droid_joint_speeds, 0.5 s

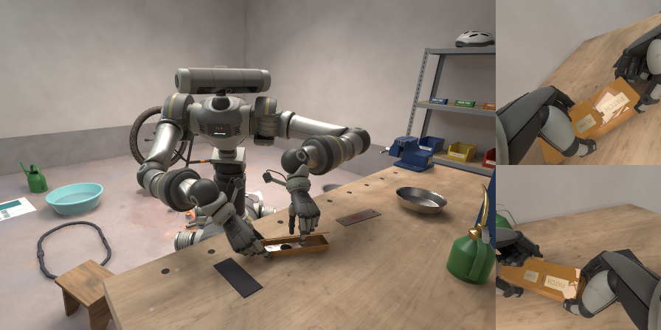R joints 92 1 -60 67 -112 53 -133, 718 218 19, -36 64 -68, 92 38 -12, 22, tips 12 17 104, 11 67 105, 5 37 57, -8 35 51, -18 33 46. L joints 109 68 -84 118 43 -72 81, 685 297 34, 14 -5 -99, -92 -38 -11, 30, tips 13 -8 104, 13 -66 105, 5 -36 62, -8 -35 54, -18 -34 48. Torso joints 141. Camera 1308 238 444, -93 -11 -34, -12 99 2

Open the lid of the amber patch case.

[-0.02, 0.02, -0.01, 0.04, -0.03, -0.04, -0.01, 0.88, -0.004, -0.042, 0.015, -0.005, 0.041, 0.012, 0.000, 0.001, 0.001, 0.000, 0.001, -0.001, -0.001, 0.003, -0.004, 0.03, 0.02, 0.03, 0.05, 0.09, -0.06, -0.02, 0.66, 0.000, 0.000, 0.000, 0.000, 0.000, 0.000, 0.000, 0.000, 0.000, 0.000, 0.002, 0.003, 0.000, 0.000, 0.002, 0.000]
